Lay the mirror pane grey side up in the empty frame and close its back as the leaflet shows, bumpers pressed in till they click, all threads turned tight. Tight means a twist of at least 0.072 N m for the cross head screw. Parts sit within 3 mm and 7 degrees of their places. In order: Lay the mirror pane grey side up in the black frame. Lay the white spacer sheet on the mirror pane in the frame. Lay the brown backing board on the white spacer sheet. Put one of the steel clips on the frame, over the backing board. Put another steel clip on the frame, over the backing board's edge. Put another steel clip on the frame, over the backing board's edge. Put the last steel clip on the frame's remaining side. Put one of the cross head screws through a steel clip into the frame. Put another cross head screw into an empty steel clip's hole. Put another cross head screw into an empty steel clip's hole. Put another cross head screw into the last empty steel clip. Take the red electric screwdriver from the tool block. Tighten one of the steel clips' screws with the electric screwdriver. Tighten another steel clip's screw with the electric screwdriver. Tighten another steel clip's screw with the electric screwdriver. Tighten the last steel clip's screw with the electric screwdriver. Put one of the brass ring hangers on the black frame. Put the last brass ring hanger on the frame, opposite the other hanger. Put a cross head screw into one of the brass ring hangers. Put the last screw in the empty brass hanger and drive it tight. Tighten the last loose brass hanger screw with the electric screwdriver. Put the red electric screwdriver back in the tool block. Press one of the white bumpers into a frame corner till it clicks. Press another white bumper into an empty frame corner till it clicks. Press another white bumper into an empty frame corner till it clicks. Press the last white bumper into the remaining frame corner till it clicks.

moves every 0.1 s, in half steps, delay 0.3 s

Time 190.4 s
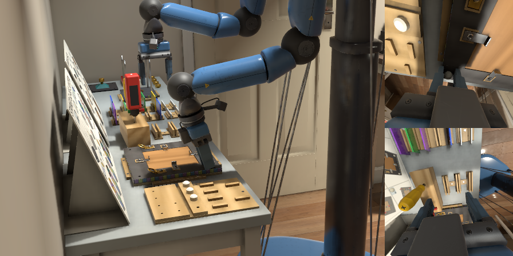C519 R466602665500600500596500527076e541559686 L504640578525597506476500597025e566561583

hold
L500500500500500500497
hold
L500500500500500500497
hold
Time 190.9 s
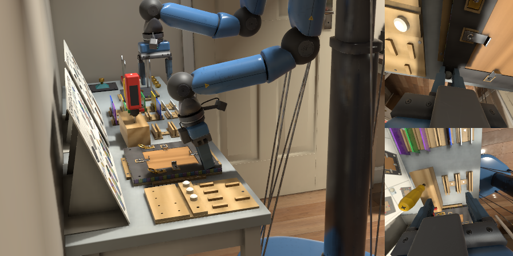C519 R466602665500600500596500527076e541559686 L504639578525597506476500597017e566561583

hold
L500486500
L500464500498500501500
L474462500496500514500
L426476498492500535500
L391490496487500551500
L374500497485500561500
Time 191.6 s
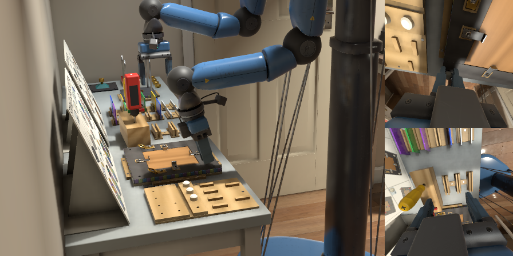C519 R465602665500600500596500527076e541559686 L503635578524597505475501597017e567562583

L367500497485502564500
L365498496484500567500
L370496495484500567500
L375496495485500564500
L402502497489502550500
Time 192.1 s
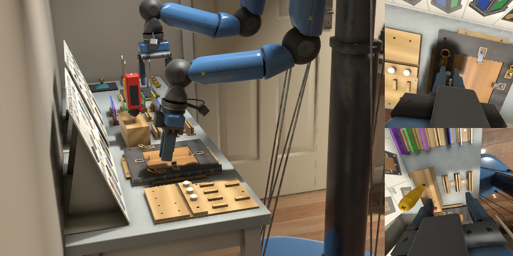C519 R466602665500600500596500527076e541559686 L472633577473596493476501597017e567562584

L447516502494502528500
L478520502497500513500
hold
hold
hold
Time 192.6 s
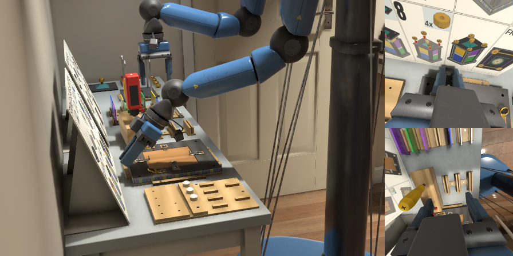C519 R465602665500600500596500527076e541559686 L447635576436575484476500597017e559561584

hold
L502508499
L503516500
L503514500
L504508502
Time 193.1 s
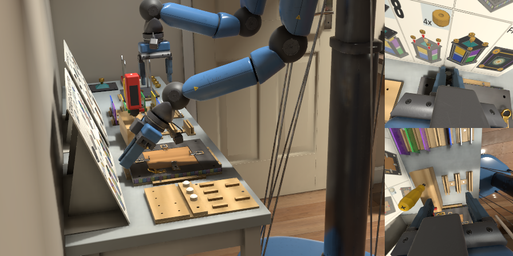C519 R466602665500600500596500527076e541559686 L447636576435574484476500597017e558560584

L507504502500500497500
L508502501501500492500
L508500501503500487500
L511498501505500483500
L513500503505500478500
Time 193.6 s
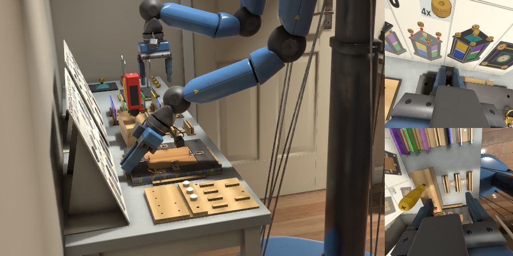C519 R466602665500600500596500527076e541559686 L447638576436575484476500597017e558560584

L513502503505500475500
L508502501507500474500
L508502501507500471500
L506502501507500474500
L504502502505500478500
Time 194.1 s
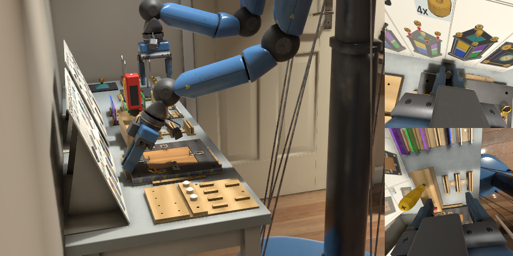C519 R466602665500600500596500527076e541559686 L449639576451586488476500597017e554559584

hold
hold
L500498500
L496496498
hold
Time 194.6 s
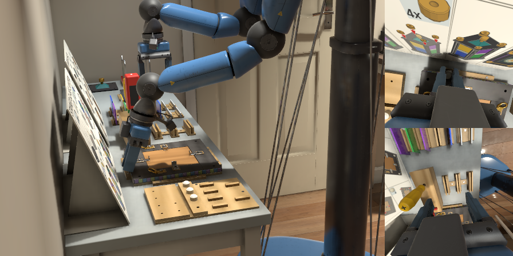C519 R465603665500600500596500527076e541559686 L449639577466594492476500597017e544557583

L497498500
hold
hold
L498488501500500500491
L498478501500500500491
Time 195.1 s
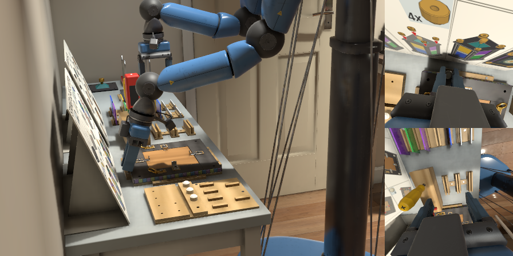C519 R466602665500600500596500527076e541559686 L449639576467594492476500597017e544556583

L500474500500500500491
L500474500
L499484498
hold
L500500500
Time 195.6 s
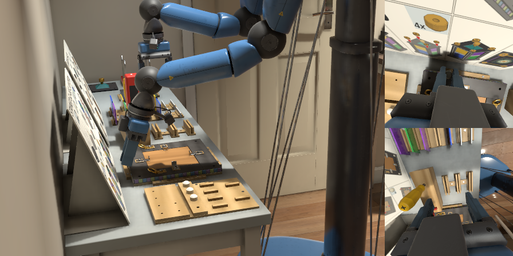C519 R466602665500600500596500527076e541559686 L449634576467594492476500597017e545557583

hold
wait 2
L514498486
L527500470
L535502461
L535502461
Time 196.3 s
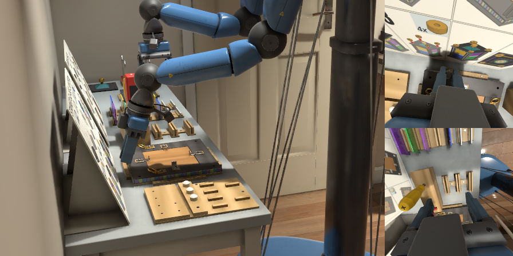C519 R466602665500600500596500527076e541559686 L448633576467594492476500597017e545557583

L527510470
L515518483
L505514493
hold
hold
